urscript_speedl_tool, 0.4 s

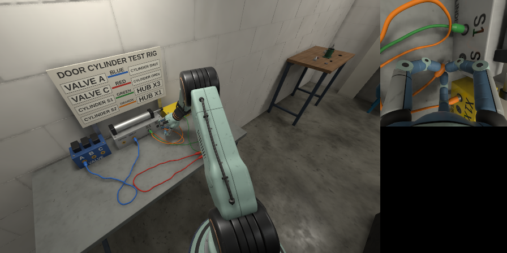R -160 665 693, -57 81 15, -16 -29 94, 12, tips 0 -15 132, 11 6 131, -13 8 132. Base. Camera 704, 0 68 73, 100 0 0

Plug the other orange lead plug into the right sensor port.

speedl(in_tool([0.018, 0.002, 0.006, -0.45, -0.03, 0.44]), a=5)
rq_move(255)
set_thumb([0.000, 0.000, 0.000])
set_index([0.002, 0.000, 0.002])
set_middle([0.000, -0.003, -0.003])
set_base([0.000, 0.000, 0.000])
